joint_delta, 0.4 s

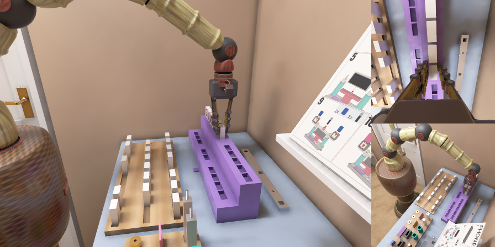R joints 1 41 20 64 0 55 -80, 758 -8 965, -1 0 -100, 98 -18 0, 25. Torso joints 274. Base. Camera 395 -714 1303, 28 88 -38, 95 -31 -2

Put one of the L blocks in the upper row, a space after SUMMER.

R492450493526500530509506
